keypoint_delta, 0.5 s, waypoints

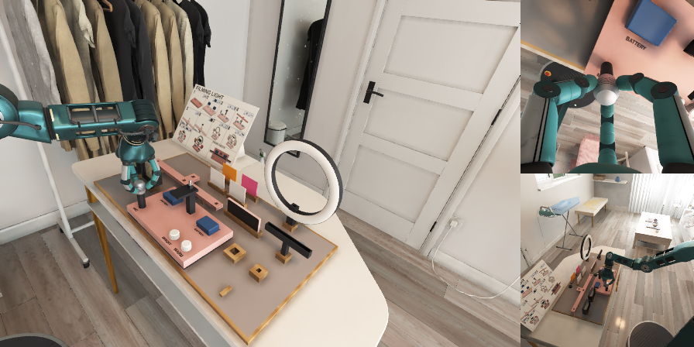R -306 472 669, 0 100 -1, 71 0 -71, 28, tips 0 -23 152, 18 11 151, -20 11 152. Base. Camera 595, 6 51 86, 99 -11 0

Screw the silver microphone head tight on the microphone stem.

R499499499543500496455500503t500503499i495498498m505497497 B500500500
